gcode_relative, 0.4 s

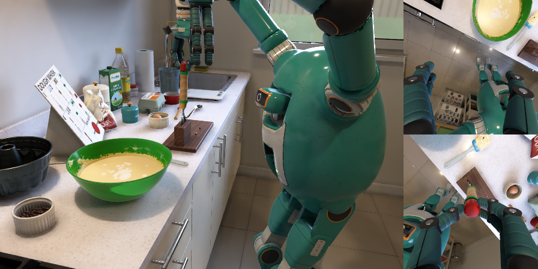R 407 -141 298, 1 -1 -100, 55 -84 1, 20, tips 0 -18 145, 12 19 146, -12 19 146. L 424 279 400, 0 1 -100, 0 -100 -1, 126, tips 0 75 145, 12 -74 147, -12 -74 147. Base. Camera 522 978 497, -15 -92 -37, -99 15 2

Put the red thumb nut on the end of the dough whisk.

T1 G91 G1 X2.1 Y0.4 Z-0.2 A0.6 B0.0 C-36.7 S5.5
